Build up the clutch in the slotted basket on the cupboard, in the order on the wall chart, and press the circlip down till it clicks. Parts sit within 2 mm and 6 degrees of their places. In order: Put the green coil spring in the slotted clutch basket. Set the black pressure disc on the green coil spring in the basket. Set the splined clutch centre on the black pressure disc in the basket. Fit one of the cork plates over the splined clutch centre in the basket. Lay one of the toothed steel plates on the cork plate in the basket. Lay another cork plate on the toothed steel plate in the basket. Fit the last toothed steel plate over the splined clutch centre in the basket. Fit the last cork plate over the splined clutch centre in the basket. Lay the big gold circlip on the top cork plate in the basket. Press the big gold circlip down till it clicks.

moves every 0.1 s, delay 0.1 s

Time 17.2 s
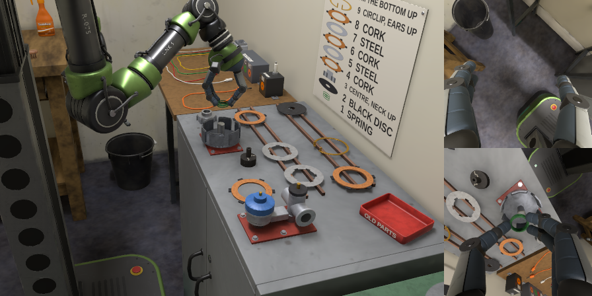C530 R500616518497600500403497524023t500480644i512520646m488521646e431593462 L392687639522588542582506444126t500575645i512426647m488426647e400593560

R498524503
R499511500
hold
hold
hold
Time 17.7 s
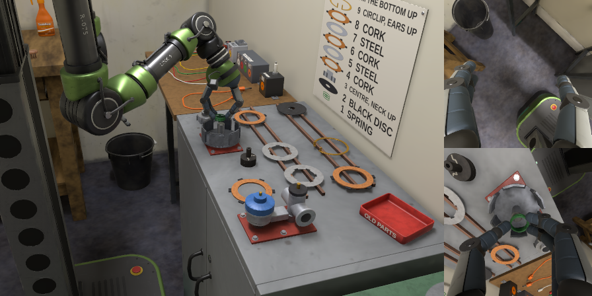C530 R499624519497600501403497522023t500480644i512520646m488521646e429593460 L392687639522588542582506444126t500575645i512426647m488426647e400593560

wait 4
R501500495
R502500493500501500500
R501500493
R500500496
R499502498
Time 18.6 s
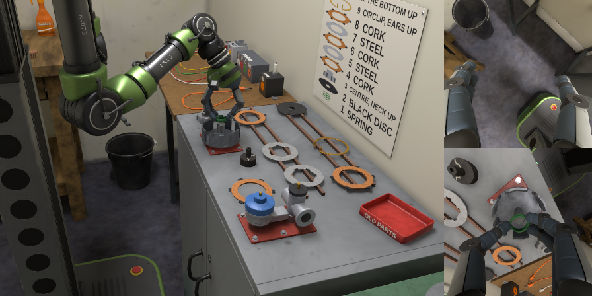C530 R499624518497600501403497523023t500480644i512520646m488521646e429593460 L392687639522588542582506444126t500575645i512426647m488426647e400593560

R500505499
R500509499
R500512499
R499515499
R499516499
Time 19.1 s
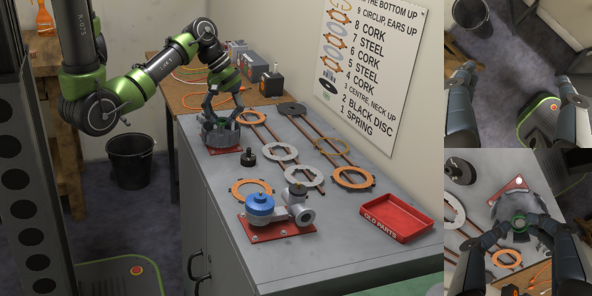C530 R500628517497600501403497523023t500480644i512520646m488521646e428593459 L392687639522588542582506444126t500575645i512426647m488426647e400593560

R499517499
R499516499
R500514499
R500512499
R500510499
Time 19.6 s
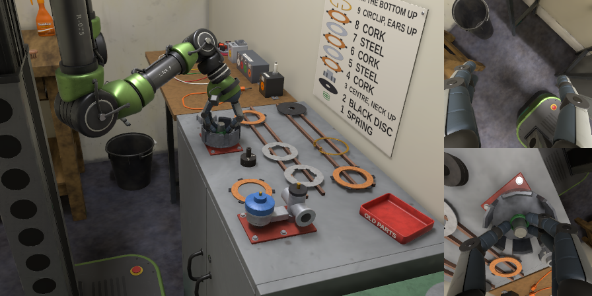C530 R500635518497600501403497523023t500480644i512520646m488521646e427593458 L392687639522588542582506444126t500575645i512426647m488426647e400593560

R499507499
R499504499
hold
hold
hold
R499500500
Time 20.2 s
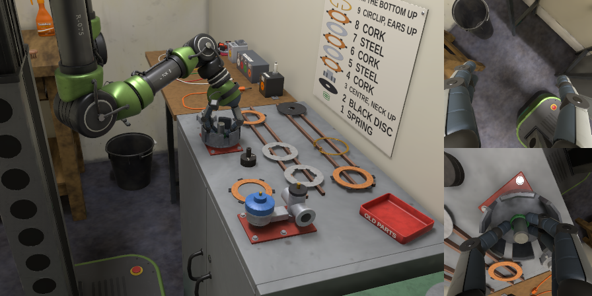C530 R500637518497600501403497523023t500480644i512520646m488521646e427593458 L392687639522588542582506444126t500575645i512426647m488426647e400593560

hold
hold
R499499500
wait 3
Rt500507498i500493498m500492498
Rt500503499i500498499m500497499
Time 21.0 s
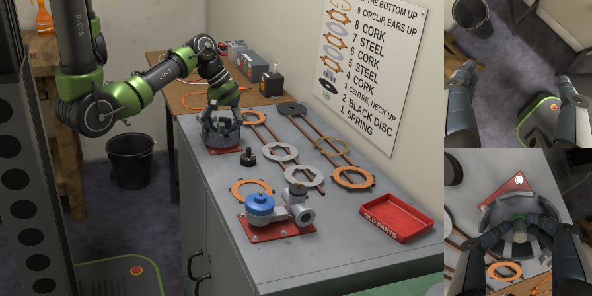C530 R499637518497600501403497523023t500480644i512520646m488521646e427593458 L392687639522588542582506444126t500575645i512426647m488426647e400593560

Rt500499500i500501500m500501500
Rt500498500i500502500m500502500
Ri500502500m500502500
hold
hold
Rt500499500
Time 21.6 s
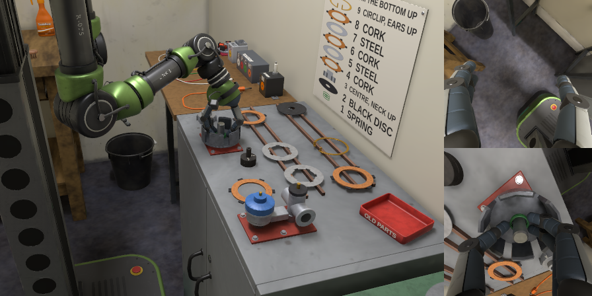C530 R499637518497600501403497523028t500478645i512523646m488523646e427593458 L392687639522588542582506444126t500575645i512426647m488426647e400593560

R499499499t500498500
R499496499i500501500
R499492499t500498501
R499486499i500501501
R499481499
R500480499m500501500
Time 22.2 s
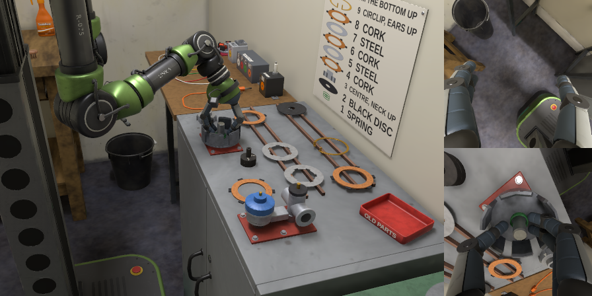C530 R499634518497600501403497523032t500475645i512524646m488523646e427593458 L392687639522588542582506444126t500575645i512426647m488426647e400593560

R500481500
R500488500
hold
R499498499
hold
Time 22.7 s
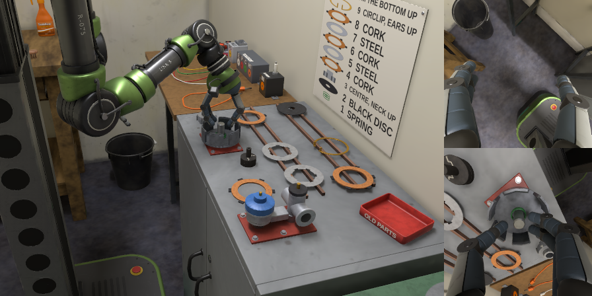C530 R499628518497600501403497523032t500475646i512524647m488524646e428593459 L392687639522588542582506444126t500575645i512426647m488426647e400593560

hold
R504490503500498500500t500496500i500504500m500504500
R510482509500495500500t500487500i500512500m500512500
R523479522500491499500t500479500i500520500m500520500
R534485532500488500500t500474500i500526500m500526500
R543492540500485499500t500473499i500528499m500528500
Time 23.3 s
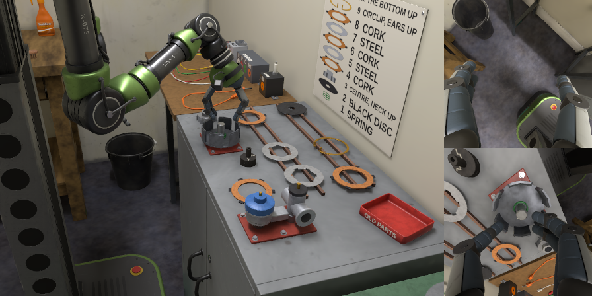C530 R505622524497600500401497514068t500457646i512541647m488541647e434592466 L392686639522588542582506444126t500575645i512426647m488426647e400593560

R546496542500484499500t500477500i500524499m500522500
R546498543500482499500t500484499i500517499m500516499
R546499543501481499500
R546499543501480499500t500497500m500505500
R545499542501480499500i500501500m500502500
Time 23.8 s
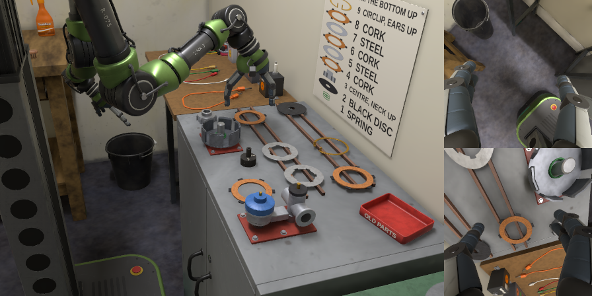C530 R523622542497600499400497491115t500433645i512566647m488565646e451587482 L392687639522588542582506444126t500575645i512426647m488426647e400593560

R545499543501480499500
R545500543501481499500
R546503543501481498500
R545508541501482498500
R542517538501483499500
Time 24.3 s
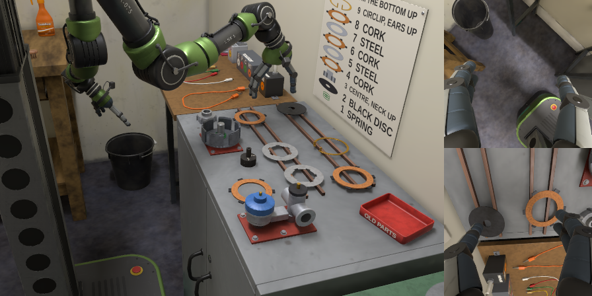C530 R543622561498600499407498463117t500432646i512567647m488566647e467576497 L392687639522588542582506444126t500575645i512426647m488426647e400593560

R537525534501485499500
R526529524501489499500
R514529513501492499500
R504520504
R500511500
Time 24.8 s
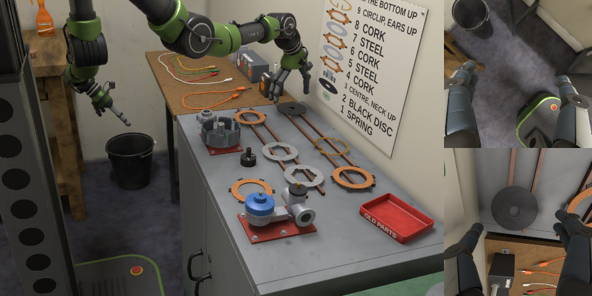C530 R555634574499600498416498446117t500432646i512567647m488566647e478564506 L392687639522588542582506444126t500575645i512426647m488426647e400593560

hold
R499500499
hold
hold
R501502498
R502506498
